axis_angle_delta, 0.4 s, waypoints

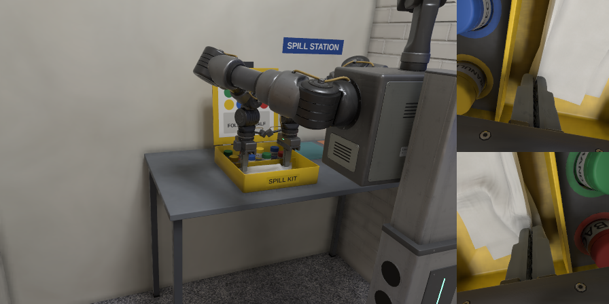R 526 64 841, 0 0 -100, 100 4 0, 2. L 519 255 841, 0 0 -100, -100 -4 0, 3. Base. Camera -639 727 1340, 89 -31 -33, -31 -95 4

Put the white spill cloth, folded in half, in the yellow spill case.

right position: 0.5 0.0 -0.7; rotation: -0.04 -0.72 -0.69 0.1; gripper: 0.3
left position: 0.5 0.0 -0.6; rotation: 0.06 -1.00 -0.02 0.1; gripper: 0.3
